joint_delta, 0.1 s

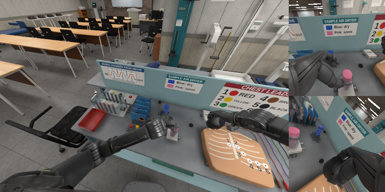R joints 100 89 -121 118 -115 36 -155, 446 -363 194, 0 0 -100, 96 27 0, 48, tips 12 8 105, 18 69 105, 4 70 105, -10 63 102, -23 65 92. L joints 30 10 -63 111 3 -72 89, 433 -135 174, 4 -60 -80, -100 -7 0, 47, tips 13 -11 104, 20 -70 105, 5 -71 105, -8 -34 55, -18 -33 49. Torso joints 839. Base. Camera 134 4 692, 71 5 -71, 7 -100 0

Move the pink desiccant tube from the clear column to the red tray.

R500500500500500500500485t501526495i499486498m500491498r500498499l500500500 L485470481431460550511504t500504500i500499500m500500500r500500501l501500501 B500500500
